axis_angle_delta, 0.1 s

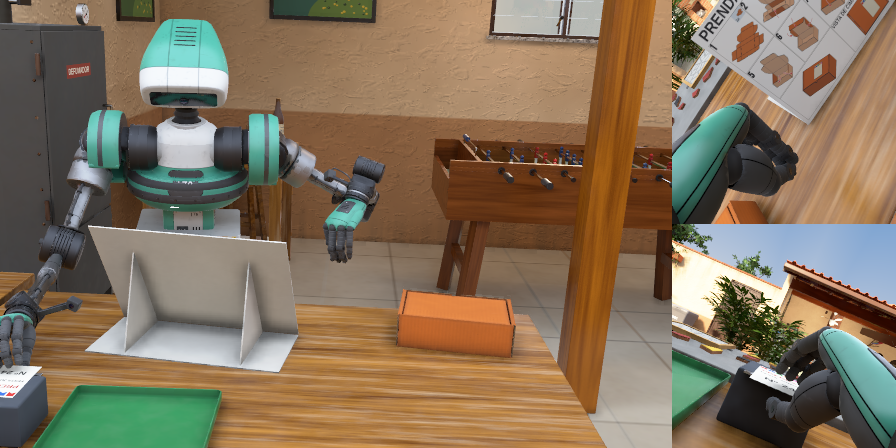R 776 -252 860, 81 21 -55, 57 -9 81, 28, tips 15 25 124, 21 69 125, 4 68 125, -13 69 122, -28 71 109. L 403 364 942, 0 0 -100, -74 67 0, 0, tips 14 -39 124, 21 -49 125, 5 -49 125, -12 -51 122, -27 -53 109. Base. Camera 2026 126 1461, -96 14 -26, 13 99 4

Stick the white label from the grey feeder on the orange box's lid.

right position: -0.1 0.0 0.0; rotation: -0.57 -0.01 -0.82 0.1; gripper: 2.6; thumb: 0.0 0.2 0.0; index: 0.0 -0.3 0.0; middle: 0.0 -0.2 0.0; ring: 0.0 -0.3 0.0; little: 0.0 -0.3 0.0
left position: 0.0 0.0 0.0; gripper: 0.0; thumb: 0.0 -0.4 -0.1; index: 0.0 -0.1 0.0; middle: 0.0 0.0 0.0; ring: 0.0 -0.1 0.0; little: 0.0 0.0 0.0
base: 0.0 0.0 0.0
